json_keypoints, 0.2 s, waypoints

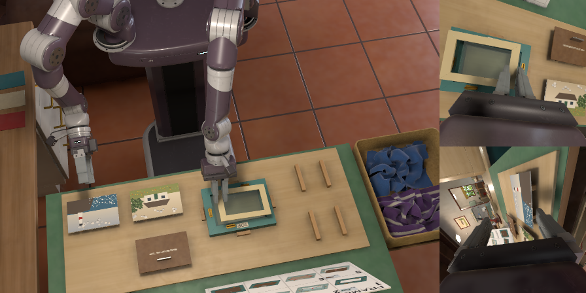R 431 -343 98, 90 -1 -44, -44 0 -90, 94. L 559 32 81, 54 -7 -84, -1 -100 8, 17. Base. Camera 1215 -93 1509, -50 10 -86, 20 98 -1
{"right": {"points": [323.4, -342.7, 150.8, 456.2, -343.5, 149.1, 406.1, -343.1, 46.8]}, "left": {"points": [494.7, 40.6, 181.9, 559.0, 13.7, 82.5, 559.3, 50.3, 79.6]}, "base": [0.0, 0.0, 0.000]}

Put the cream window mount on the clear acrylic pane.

{"right": {"points": [323.3, -342.3, 150.9, 456.2, -343.1, 149.3, 406.0, -342.9, 46.9]}, "left": {"points": [489.0, 23.8, 180.2, 553.0, 4.4, 80.1, 553.3, 24.5, 78.3]}, "base": [0.0, 0.1, -0.001]}
